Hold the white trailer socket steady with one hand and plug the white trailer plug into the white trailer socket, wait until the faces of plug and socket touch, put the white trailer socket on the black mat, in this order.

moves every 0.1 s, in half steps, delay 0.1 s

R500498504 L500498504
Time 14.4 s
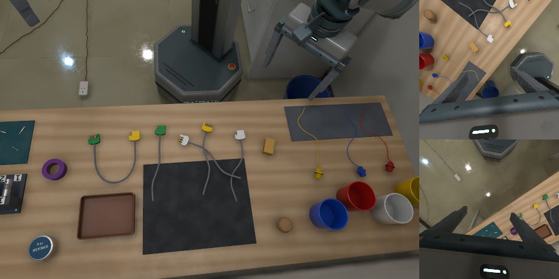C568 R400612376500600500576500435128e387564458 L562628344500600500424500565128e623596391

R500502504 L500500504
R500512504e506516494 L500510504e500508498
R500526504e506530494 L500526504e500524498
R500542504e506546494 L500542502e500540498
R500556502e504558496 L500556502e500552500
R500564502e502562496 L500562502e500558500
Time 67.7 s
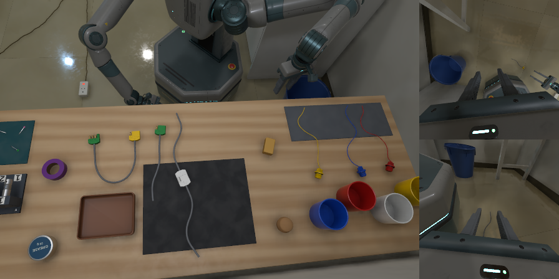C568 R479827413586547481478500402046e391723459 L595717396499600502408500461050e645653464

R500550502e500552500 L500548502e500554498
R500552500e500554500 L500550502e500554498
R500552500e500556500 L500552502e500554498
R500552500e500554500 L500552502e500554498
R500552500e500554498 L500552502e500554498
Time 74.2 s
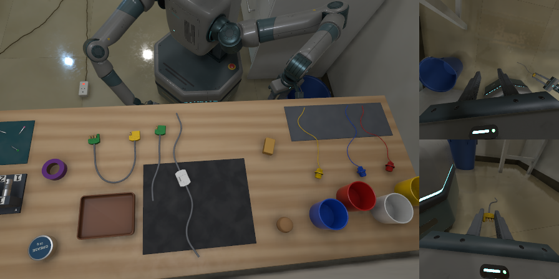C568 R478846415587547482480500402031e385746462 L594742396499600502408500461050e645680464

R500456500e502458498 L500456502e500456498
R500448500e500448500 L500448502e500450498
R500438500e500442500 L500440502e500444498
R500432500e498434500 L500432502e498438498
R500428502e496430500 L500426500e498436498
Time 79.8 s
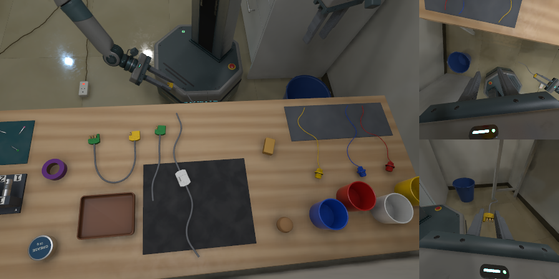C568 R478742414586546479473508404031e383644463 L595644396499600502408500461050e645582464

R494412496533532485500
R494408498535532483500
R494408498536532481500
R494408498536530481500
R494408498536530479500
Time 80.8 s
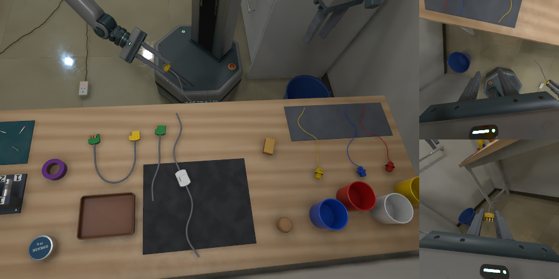C568 R476707412585539463447559439031e369624473 L595644396499600502408500461050e645582464

R494410498534528475500
R494408498534528475500
R494408498534528473500
R494408498534528473500
R494408498532526472500
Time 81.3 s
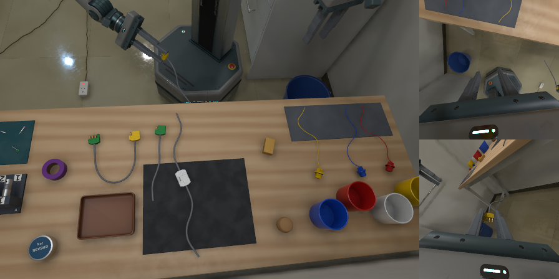C568 R475690411582534455449579467031e363619481 L595644396499600502408500461050e645581464

R494410498532526470500
R496414500530524472500e479492538 Le500500498
R496420502528522472500e491454517
R494420500526522474500e502422502
R496418500528522472500
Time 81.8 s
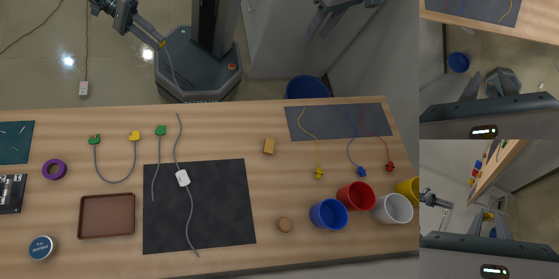C568 R473673410580529448462592494031e358617490 L594644396499600502408500461050e645581464

R494414498530524470500
R494410498531524468500
R494410498531524466500
R494410498531522466500
R492408497531522466500e502440522
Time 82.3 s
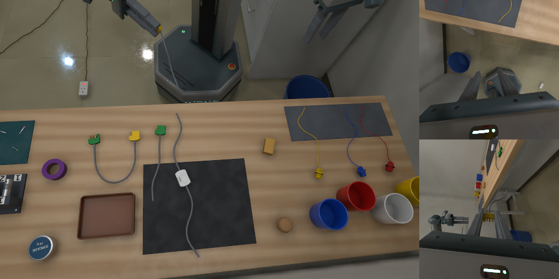C568 R472656409577525441483597519031e358601492 L595644396499600502408500461050e645582464

R492408497529522464500e500440524
R494410496527522464500e504444520
R499416492527522462500
R503426482525522462500
R510436469523522462500
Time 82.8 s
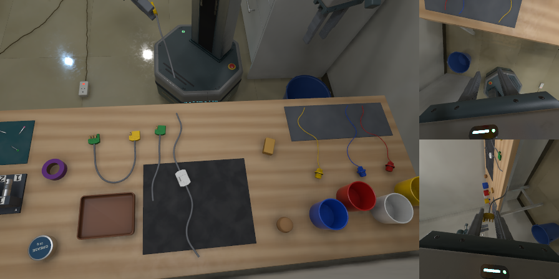C568 R471638407572519434511592539031e359590496 L595644396499600502408500461050e645582464

R519452455521524462500
R527464442517526461500
R536480427515526459500e543518415
R543494413513528459500
R548502403509528459500
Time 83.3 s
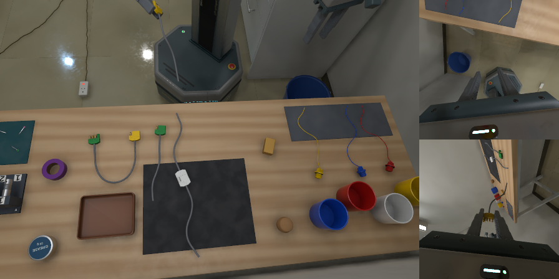C568 R476630396565511425541578546031e364588488 L595644396499600502408500461050e645582464

R552508400507528456500e565578387
R554510398505528456500
R554512396505528456500
R554512396504526454500e586612400
R554512396502524454500
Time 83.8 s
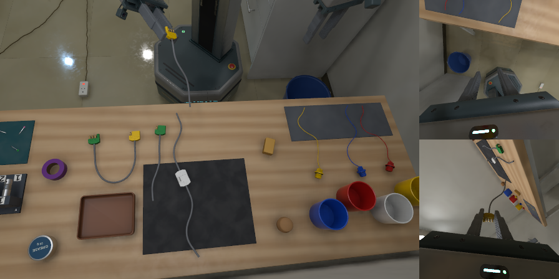C568 R487632375551498414570559540031e377603466 L595644396499600502408500461050e645582464

R554512398500524452500
R554512398500522452500e602624428
R554512398498522452500e611618434
R554512398498520454500
R552512402496520454500
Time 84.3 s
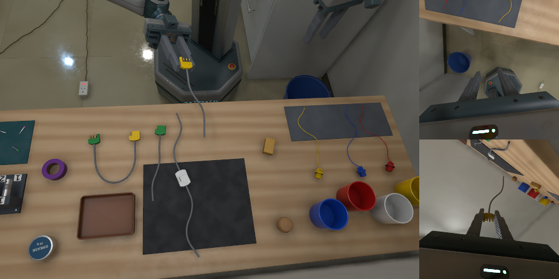C568 R498635354534485407590532528031e395626450 L595644396499600502408500461050e645582464

R547512407495518456500e625604462
R542510419495514460500
R535508433494512467500
R528506450496508476500
R519504465495506482500
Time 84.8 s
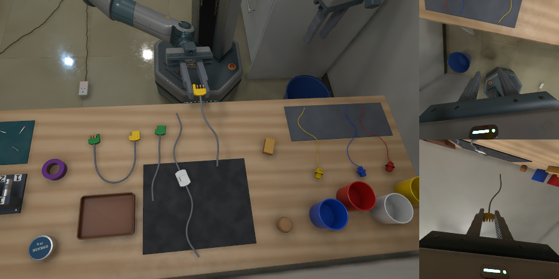C568 R507638337519475405598506518031e418646443 L595644396499600502408500461050e645582464

R512502479
hold
hold
hold
hold
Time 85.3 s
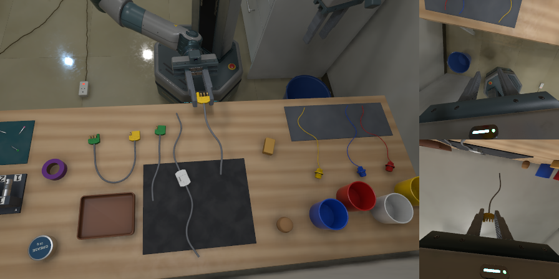C568 R509638333515472405599500516031e426651442 L595644396499600502408500461050e645582464

hold
hold
R500496504
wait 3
R500504502502502500500
R500516498504502500500e508500499
R500536494506502500500e512506499
R501556488510500501500e514512501
R501574486516500501500e516518501
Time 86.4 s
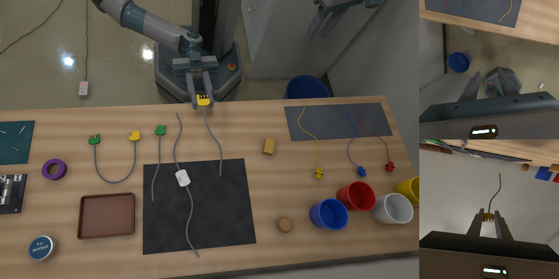C568 R509642332514474404599500515031e427651442 L595644396499600502408500461050e645581464

R503582486520500502500e514516503
R503584490526500504500e510510501
R502584494530500504500e506500498
R500582498536500507500
R498578504538500507500
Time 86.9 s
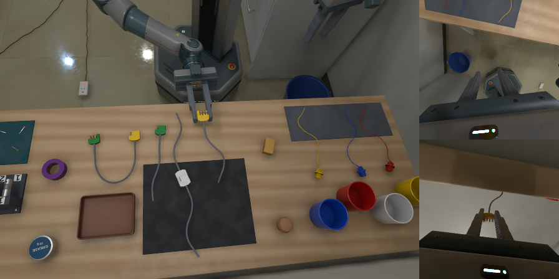C568 R510658329515490402599500515031e429654442 L595644396499600502408500461050e645581464

R497568508538500505500
R499560510536500505500
R499548510530500504500e501476492
R499538510526500504500e501474492
R499528508518500503500e503478492
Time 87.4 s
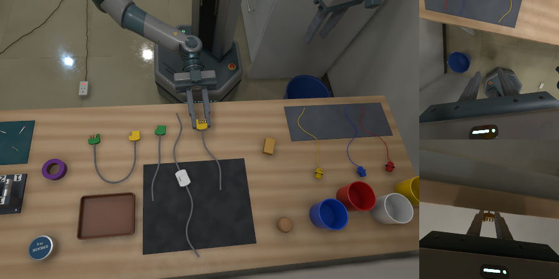C568 R509671330515513402599500515031e428651441 L595644396499600502408500461050e645581464

R499518508514500503500
R500510506
R500504504504500500519
R500500502
hold
